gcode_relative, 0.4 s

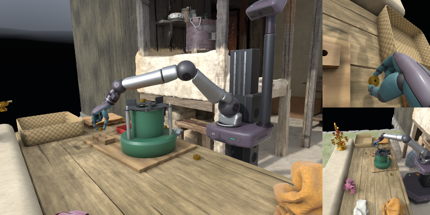R 650 -377 40, 0 0 -100, 87 -50 0, 11, tips 15 29 124, 15 64 125, 7 45 62, -10 42 56, -22 41 51. Base. Camera 1136 675 347, -64 -74 -19, -75 66 -4

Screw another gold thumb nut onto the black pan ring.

G91 G1 X9.4 Y61.5 Z62.6 A0.0 B0.3 C8.0 S0.0
